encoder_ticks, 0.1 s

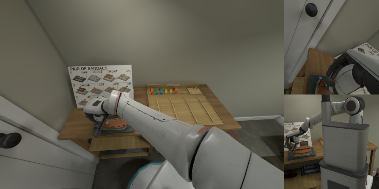R joints -84 -1 116 35 29 -63, 27 584 891, -6 18 -98, -29 94 18, 13, tips 21 49 176, 34 84 178, 9 84 177, -14 57 93, -31 55 84. Torso joints 321. Base. Head 43 46. Camera -2 212 1389, 51 47 -72, 68 -73 0
1087,2039,3373,2450,2378,1330,13,21,49,176,34,84,178,9,84,177,-14,57,93,-31,55,84,321,0,0,2048,2537,2572

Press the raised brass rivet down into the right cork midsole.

1085,2043,3378,2463,2370,1321,13,22,49,177,34,84,178,9,84,177,-14,57,93,-30,55,84,321,0,0,2048,2536,2572
